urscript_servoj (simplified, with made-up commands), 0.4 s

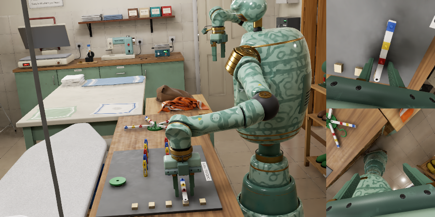R joints 132 45 -91 130 -92 113 -132, 298 -159 329, 0 0 -100, 0 -100 0, 110. L joints 124 130 -116 85 105 -104 113, 98 702 29, -1 0 -100, -86 -50 1, 36. Torso joints 367. Base. Camera -384 1638 598, 48 -84 -27, -87 -48 -7
right: servoj([2.3008, 0.7908, -1.5927, 2.2653, -1.6029, 1.9729, -2.3058])
right: rq_move(0)
left: servoj([2.1591, 2.2770, -2.0159, 1.4908, 1.8289, -1.8155, 1.9660])
left: rq_move(172)
set_torso([0.367])
set_base([0.000, 0.000, 0.0000])

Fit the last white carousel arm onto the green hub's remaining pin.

left: servoj([2.1600, 2.2758, -2.0152, 1.4860, 1.8334, -1.8141, 1.9612])
left: rq_move(255)
set_base([0.000, 0.000, -0.0001])
